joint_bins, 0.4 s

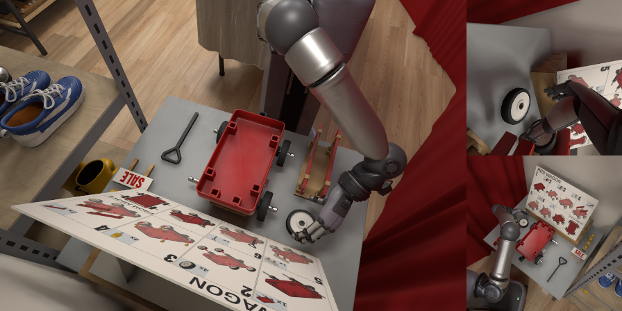R joints 125 9 38 88 90 78 -101, 553 -137 62, -23 -49 -84, 91 -42 0, 81, tips 12 -11 103, 18 89 104, 3 90 106, -11 90 102. Torso joints 650. Base. Camera 732 -312 653, -51 3 -86, 6 100 0

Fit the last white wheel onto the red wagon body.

127 127 128 127 128 128 129 255 128 128 128 128 128 128 128 128 128 128 128 128 128 128 128 128
